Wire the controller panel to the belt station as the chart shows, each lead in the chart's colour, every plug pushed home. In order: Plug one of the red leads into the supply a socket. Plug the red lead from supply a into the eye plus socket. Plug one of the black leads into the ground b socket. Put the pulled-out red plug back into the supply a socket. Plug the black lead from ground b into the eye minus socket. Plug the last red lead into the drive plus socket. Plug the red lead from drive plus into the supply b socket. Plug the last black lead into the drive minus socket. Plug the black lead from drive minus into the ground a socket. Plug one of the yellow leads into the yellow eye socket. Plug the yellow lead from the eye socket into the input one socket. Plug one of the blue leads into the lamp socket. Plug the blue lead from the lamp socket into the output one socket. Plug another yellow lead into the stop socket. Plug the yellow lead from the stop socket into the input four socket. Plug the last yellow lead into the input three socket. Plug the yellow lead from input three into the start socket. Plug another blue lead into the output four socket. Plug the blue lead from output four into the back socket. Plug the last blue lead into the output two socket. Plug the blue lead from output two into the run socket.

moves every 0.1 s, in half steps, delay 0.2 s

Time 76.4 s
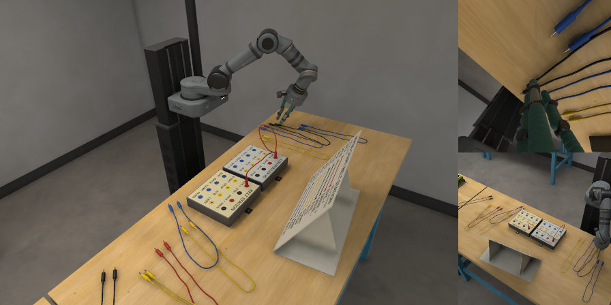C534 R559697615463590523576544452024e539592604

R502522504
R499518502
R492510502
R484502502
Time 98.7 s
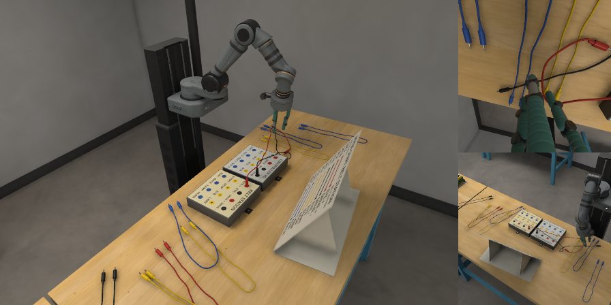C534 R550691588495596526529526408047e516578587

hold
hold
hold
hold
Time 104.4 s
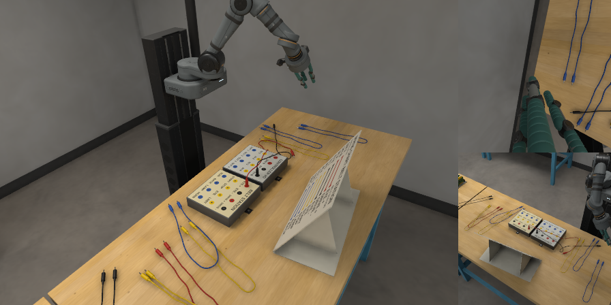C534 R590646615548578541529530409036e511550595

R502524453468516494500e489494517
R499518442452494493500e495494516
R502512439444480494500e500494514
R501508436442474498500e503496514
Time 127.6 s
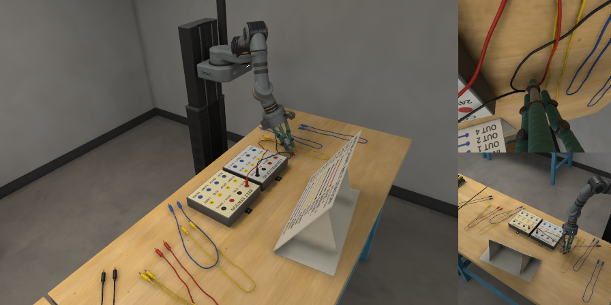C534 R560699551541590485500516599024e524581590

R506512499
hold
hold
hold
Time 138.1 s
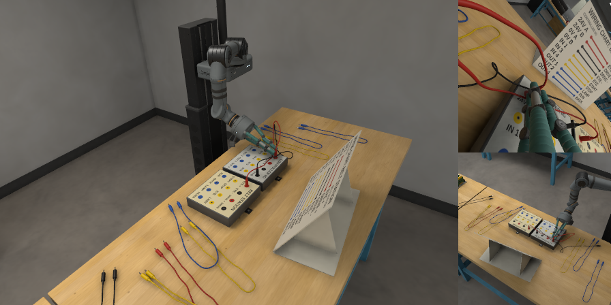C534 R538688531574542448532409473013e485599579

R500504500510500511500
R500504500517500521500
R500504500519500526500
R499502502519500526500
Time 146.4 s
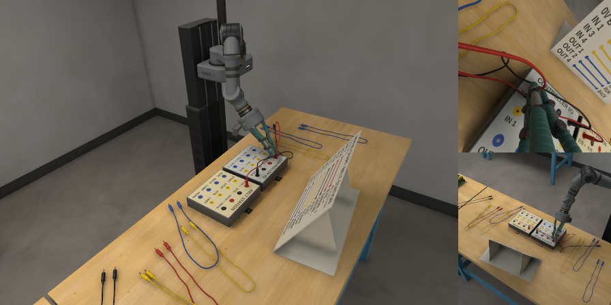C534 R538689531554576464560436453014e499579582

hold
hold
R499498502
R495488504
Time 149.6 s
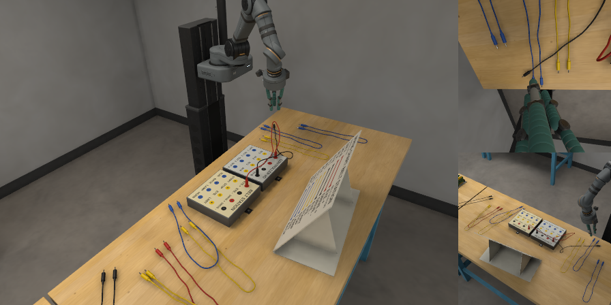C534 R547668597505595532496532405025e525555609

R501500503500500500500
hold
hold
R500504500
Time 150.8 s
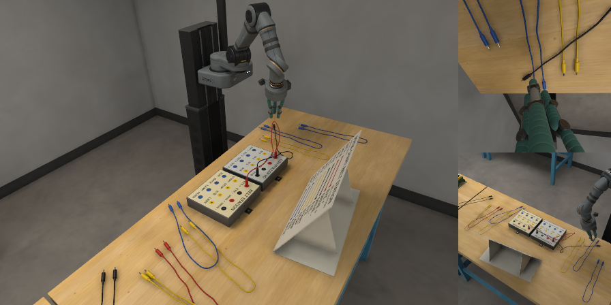C534 R548682599503594535492535407025e528569607

R500534500e499538502
R500536500e499538502
R500532500e498536503
R500518500e497526505
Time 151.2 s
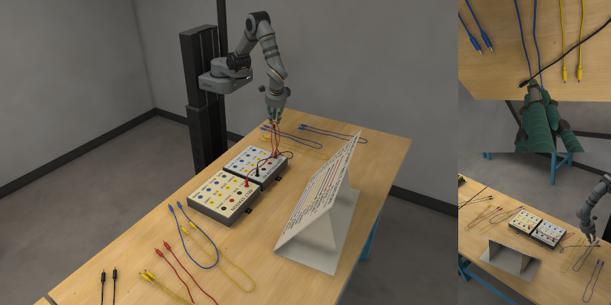C534 R548690599503594535493535407025e528577607

hold
hold
hold
hold
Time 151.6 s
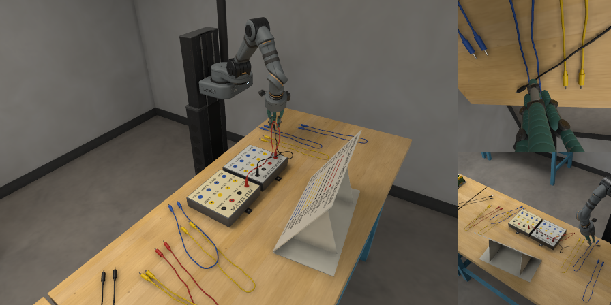C534 R548693599503594535492535407025e527580608

R501502503
R502506516504500501500
R505512532509498501500
R506516542510498499500
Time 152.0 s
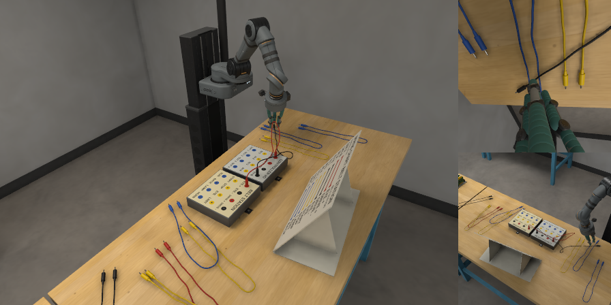C534 R548693599503594535492535407025e528581608

R508516546511498498500
R507516548513498499500
R508516543513498499500
R506520530
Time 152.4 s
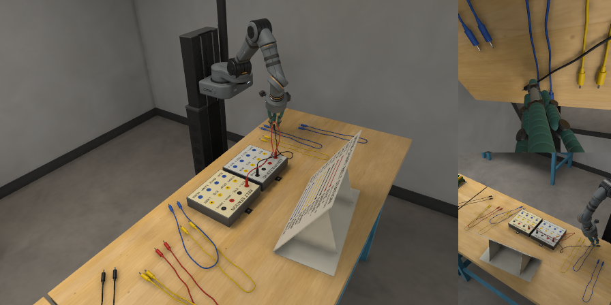C534 R549696607503591542494542409025e530582607

R502524516504500501500
R499520504
R501514496
R500508493
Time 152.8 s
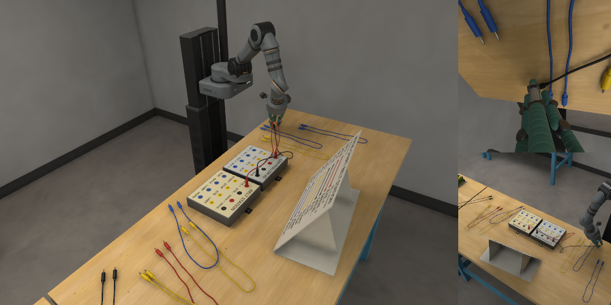C534 R550701614502588548495548412025e534586604

R498506492
R498508492
hold
hold
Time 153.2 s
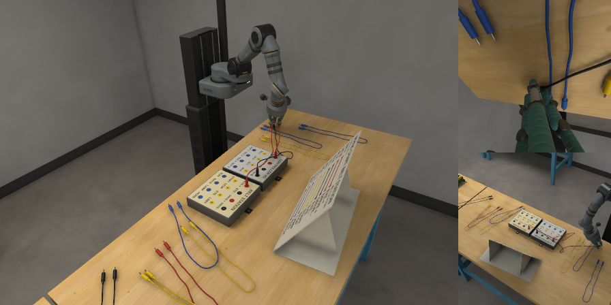C534 R550702614502587548495549413024e534587603

R500508493499500502476
hold
hold
hold
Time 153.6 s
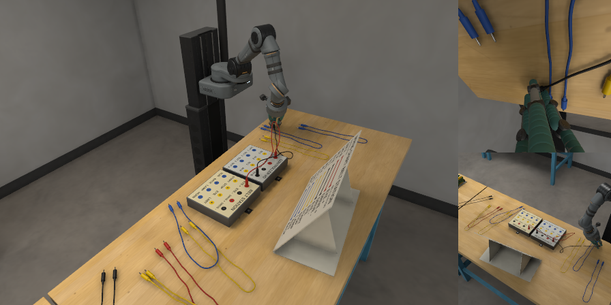C534 R550702614502587549496549413022e534587603

hold
hold
hold
hold
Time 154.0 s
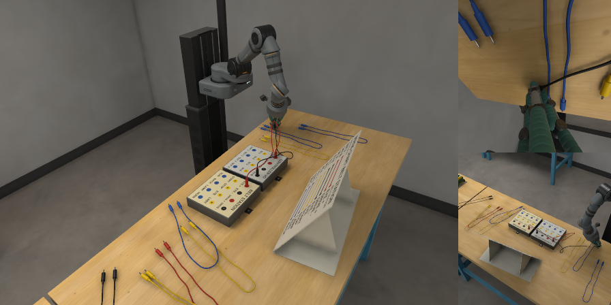C534 R550703613502587548495549413015e534587603

hold
R498504499
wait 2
R498494499495498497500
R498482499490498493500
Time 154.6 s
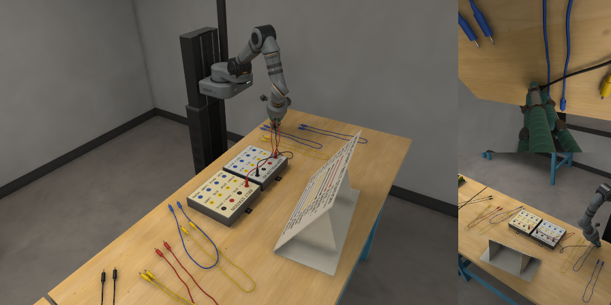C534 R550703613502587549495549413014e534588603

R499462494484496487500
R502448487482494484500
R511442464480494482500
R519444441480494482500
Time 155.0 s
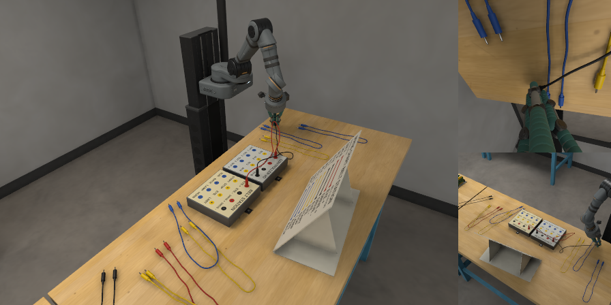C534 R550695611509592538502538408014e528578611

R525444425479496481500
R526444419480496480500
R527444418480496480500
R529444416479498481500
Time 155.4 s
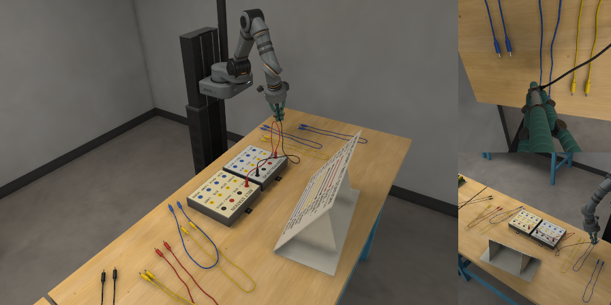C534 R555684599519595525509524403014e522573617

R528446413480500482500
R525452414480500482500
R518462407479500484500
R511470399478500486500
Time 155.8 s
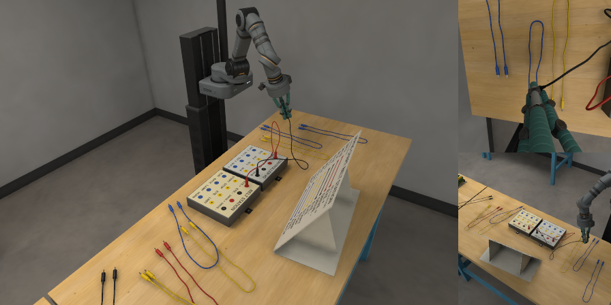C534 R560672580532594512512508401014e518571618

R507478397480500487500
R504482395480502487500
R496484397479502489500
R485486399478502490500
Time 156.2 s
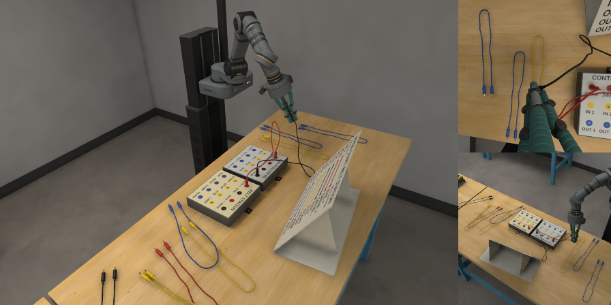C534 R563665555542591496513490401014e514575609

R468492405478502493500
R453498407479504496500
R442502410479504496500
R439502410479502496500
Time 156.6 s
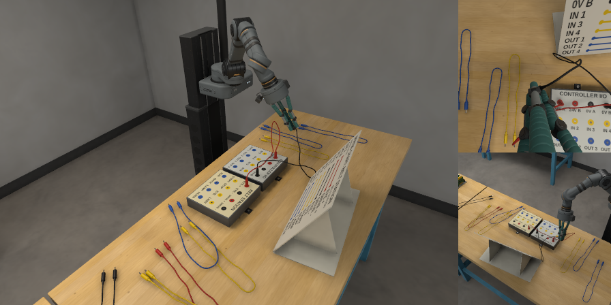C534 R556664534546587482511475404014e509579601

R439502410477502499500
R438502412476502501500
R441502411475502502500
R439502410475502502500
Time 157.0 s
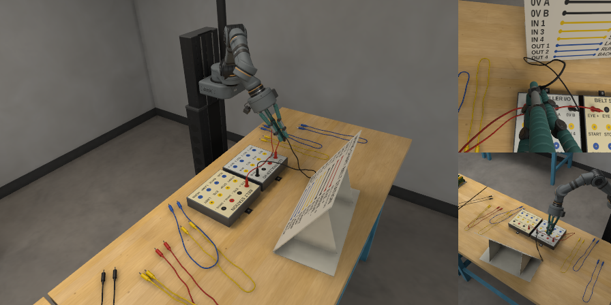C534 R544664517547583470510461408014e503583595

R438502412475502502500
R438502412473500504500
R439502415473500504500
R436504422473500504500
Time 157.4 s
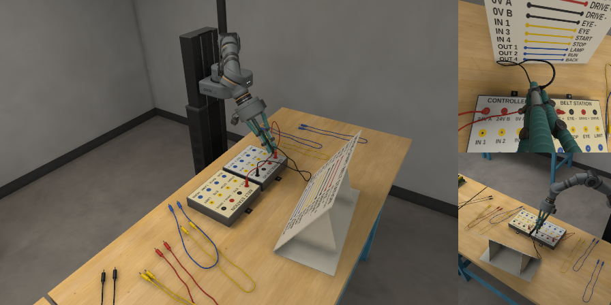C534 R529665495545576453511443418014e494592586

R422510440472498506500
R409516460471498505500
R404520476471498505500
R406528484471496508500
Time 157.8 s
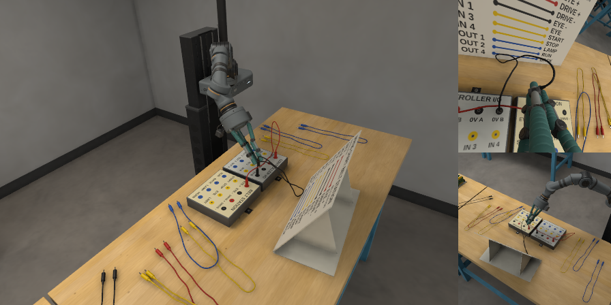C534 R512667482543567440515429432014e485597582

R430546490471494508500
R458558492471494508500
R486564488474496507500
R508558488482496505500
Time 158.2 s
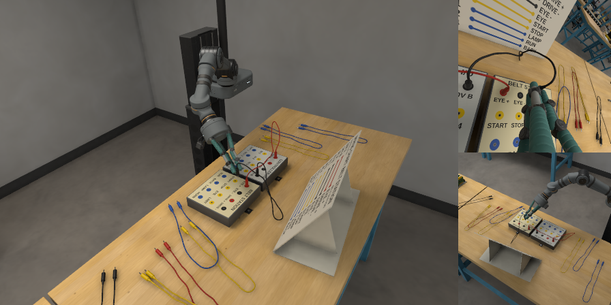C534 R497674480543556429520418446014e477600581

R515542488491498503500
R514522490
R509508494497500501500
hold
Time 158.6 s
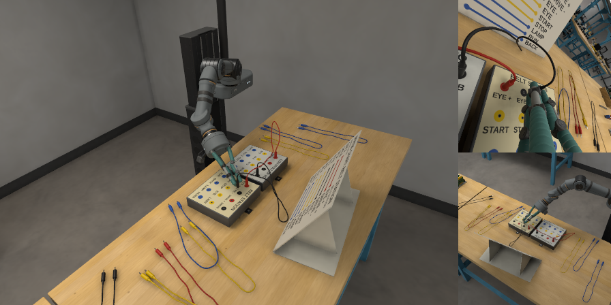C534 R498685477543549424524413457014e477612578

hold
hold
R502504501502500501500
R502508501504500501500
R502508501
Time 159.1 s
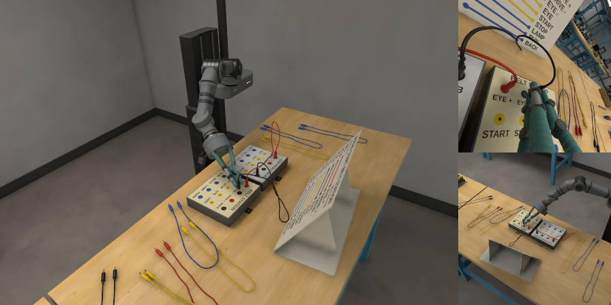C534 R499686477543549424524413457014e478613578

R498508499502500501500
R500508500
R500508500
R502510501
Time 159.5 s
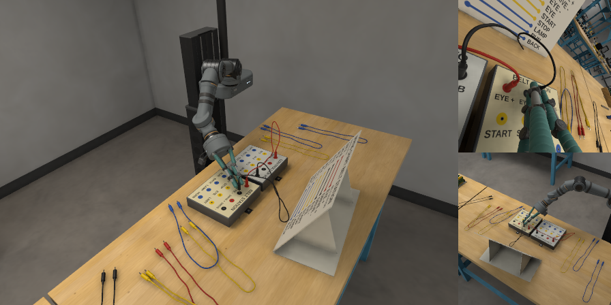C534 R499688477543551425525414456014e478614577

R500510500
hold
R500506500
hold
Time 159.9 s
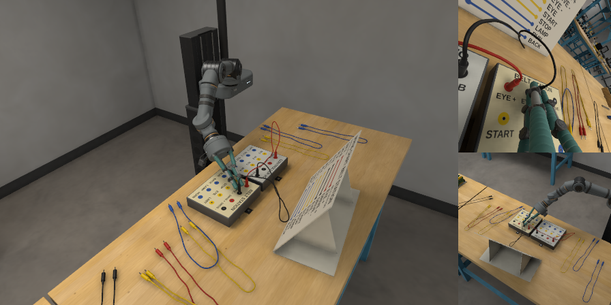C534 R499689477543550425524414456014e478615577

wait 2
R502506501514500507500
R502506501526500515500
R502504501530498517500
R502500501529498514500
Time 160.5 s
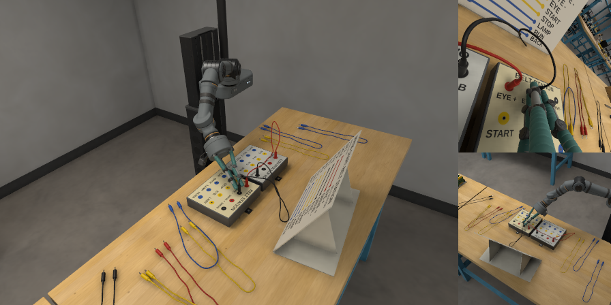C534 R499689477541557428527418450014e478614576

R502498501527500513500
R504500501526500515500
R506500499522500514500
R500502500518500512500
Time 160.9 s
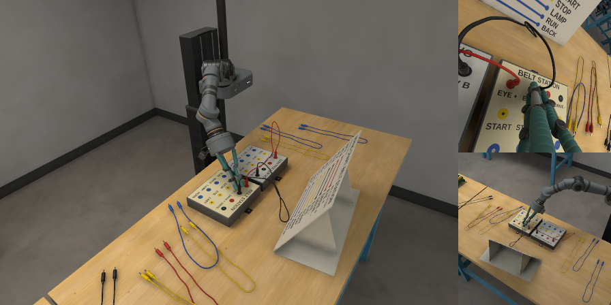C534 R499689477532577445538436433014e479615573

R497504501512500508500
hold
Re496518499
hold
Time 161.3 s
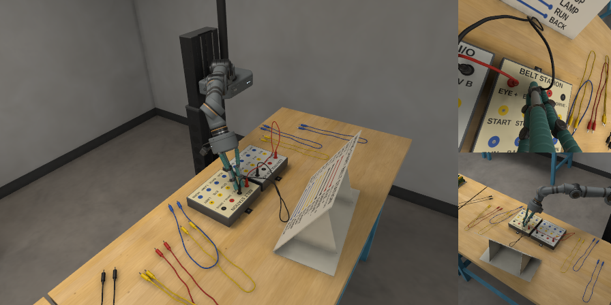C534 R499689477527584452541445427014e481627571

hold
hold
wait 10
R496506502502502501500
Re501506498
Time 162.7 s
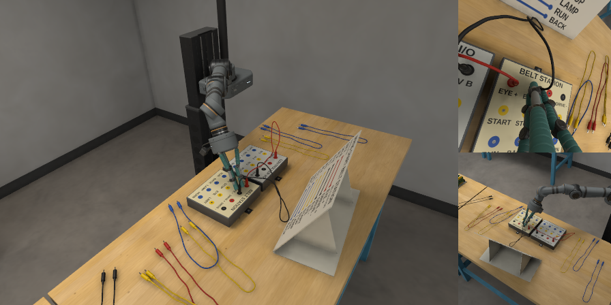C534 R499689477528583452541445427014e481629571

R496506502502500501500
hold
hold
hold
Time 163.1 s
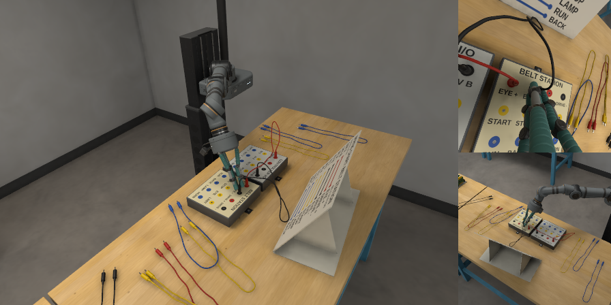C534 R499689477527583452541445427014e481630571

Re501516498
hold
hold
hold
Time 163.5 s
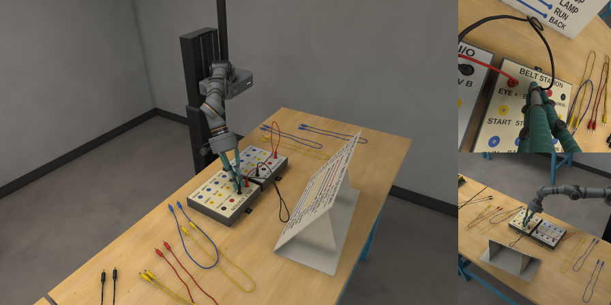C534 R499689477527584452541445427014e481631571

R498500503
R498494503
R497484505e501496498
R497470505
R498460506
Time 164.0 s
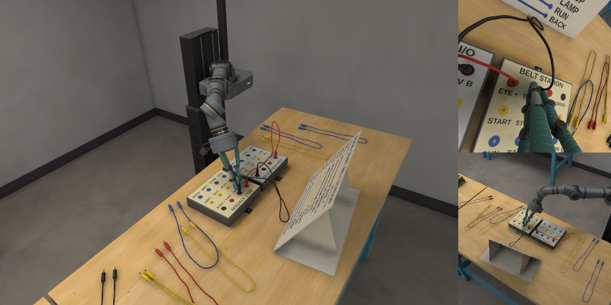C534 R499688477527584453541446427014e481631571

R499476504
hold
R501502498
hold
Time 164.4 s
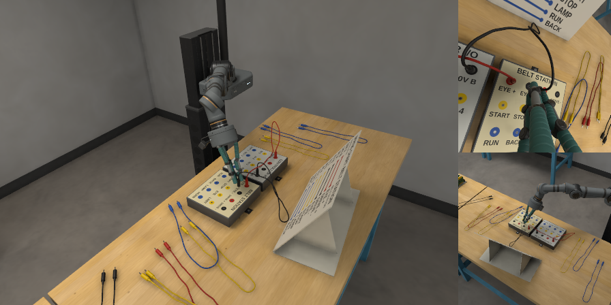C534 R499682478527584453541446427014e481628571

hold
hold
R502510494498500499500e511502502
R503520492494500498500e526506505
R505520496
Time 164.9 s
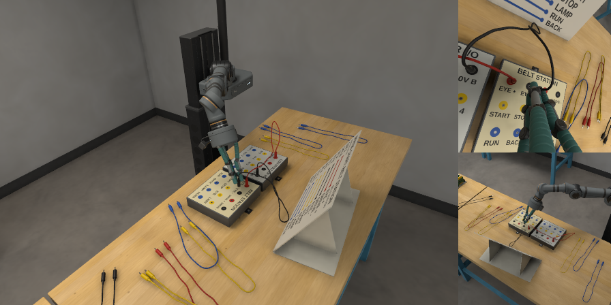C534 R499683477527584453541445427014e482628571

R503514499
R498506499
R496508499
R500510500
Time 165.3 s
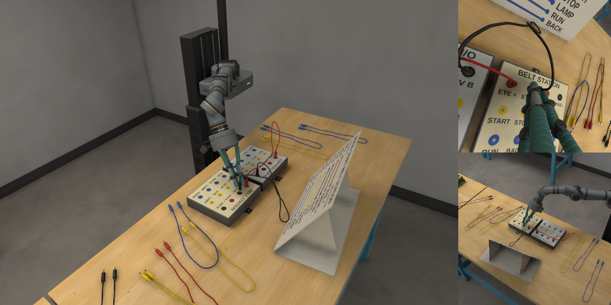C534 R500686477528582450541443428014e485629572

R502510501
hold
R503510499
hold
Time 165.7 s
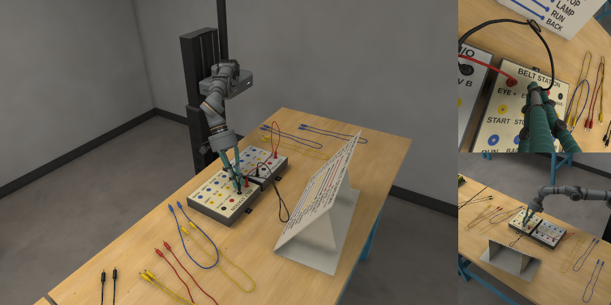C534 R499687477528582450540443429014e485630572

hold
hold
R503504499
R503496499
R503488499
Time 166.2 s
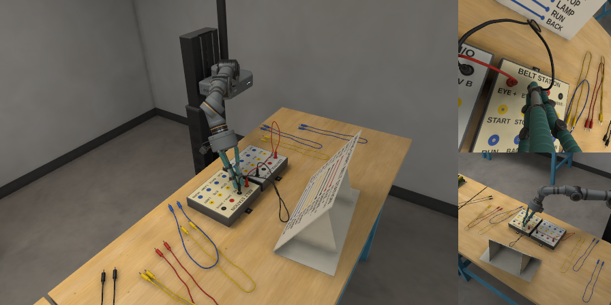C534 R499687477527582450540443428014e485630572

R500484500
R497488501
hold
hold
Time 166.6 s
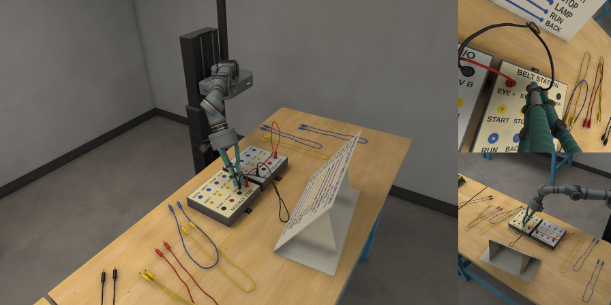C534 R499685477527582450541443428014e485628572

hold
hold
R500502500503500502500
hold
R498500499502500501500
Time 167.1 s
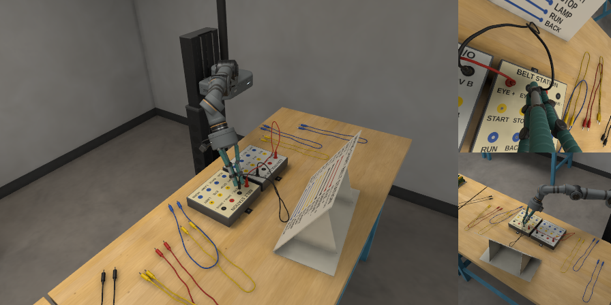C534 R499685477527582451541443428014e484628572

hold
hold
hold
hold
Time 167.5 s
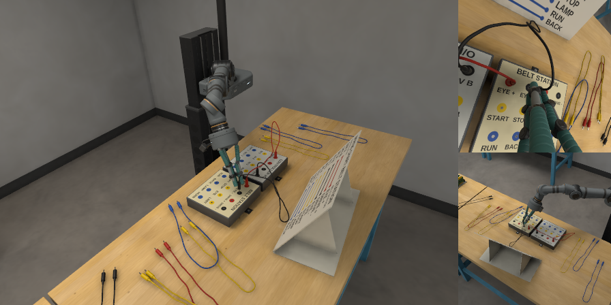C534 R499685477526584452541445427014e482628571

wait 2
R500494500
R499486502
R499482502e490486505
R502484504e490478505
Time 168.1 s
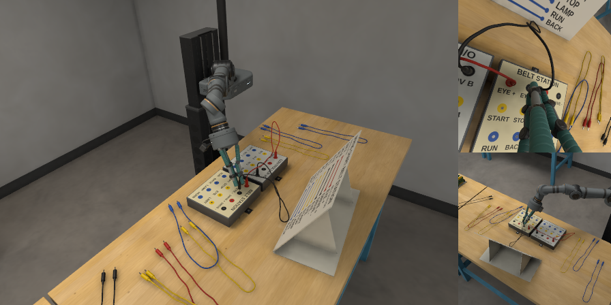C534 R499684477526584452541445427014e482628571

R501490503e492484505
hold
hold
hold
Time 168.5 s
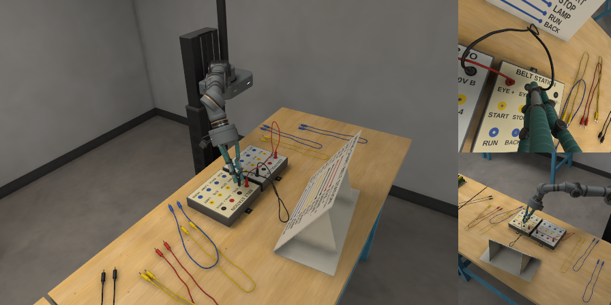C534 R499681477526584452541445427014e480625571

hold
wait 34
Re507512497 B500499500
R503498499 B500498500
R504500501e499486504 B500497500
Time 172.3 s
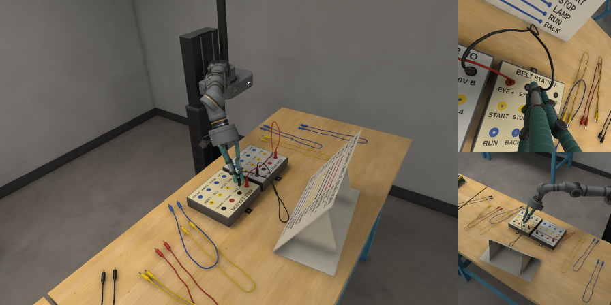C534 R499681477526584452541445427014e481626571

R502500504e491470506 B500497500
R500500507 B500496500
R505500508 B500496500
R509500508 B500495500
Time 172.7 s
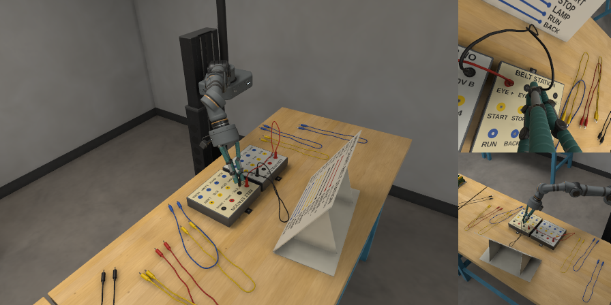C534 R499681477526584452541445427014e479622571

R508500510 B500495500
R505498510 B500494500
R506498509 B500494500
R510500511 B500493500
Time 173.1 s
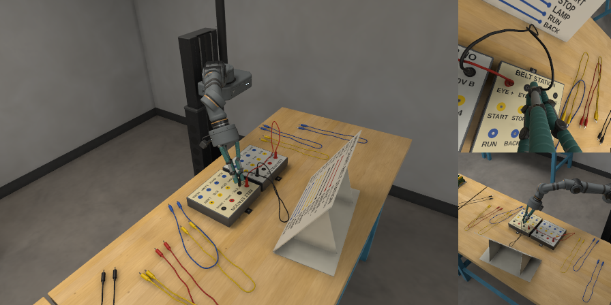C534 R500681477526584452541445427014e477616571

R510502514 B500492500
R508500513 B501492500
R508500513 B501492499
R512500515 B499491499
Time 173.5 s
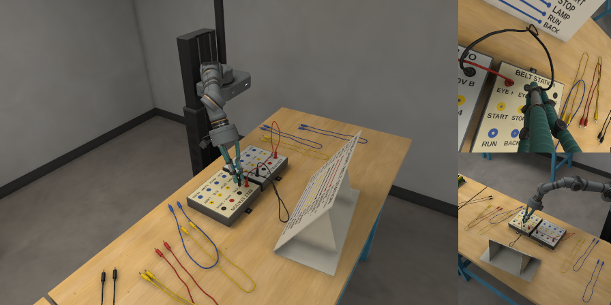C534 R500681477526584452541445427014e475612570

R511498517 B499490500
R508498517 B501490500
R513502516 B501491500
R516502515 B500490500
